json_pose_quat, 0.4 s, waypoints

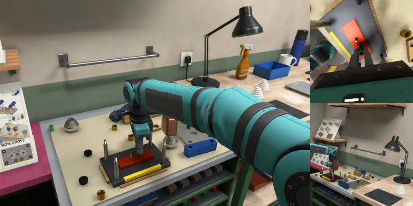R 465 -154 77, 0 0 -100, 81 -58 0, 16. Camera 8 333 601, 56 -69 -45, -77 -64 4
{"arm": {"position": [0.465, -0.154, 0.077], "rotation": [0.000, -0.889, -0.458, 0.001], "gripper": 0.016}}

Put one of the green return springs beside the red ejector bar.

{"arm": {"position": [0.465, -0.154, 0.067], "gripper": 0.000}}
